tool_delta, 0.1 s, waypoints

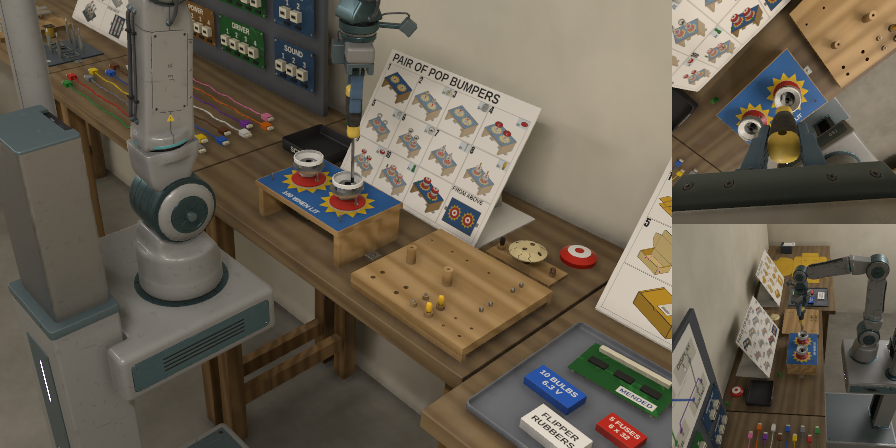R 39 556 1310, -3 100 1, 9 2 -100, 31. Base. Camera 821, 1 53 85, 100 -1 0

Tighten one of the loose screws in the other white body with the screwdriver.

R501499502502500533491 B500500500
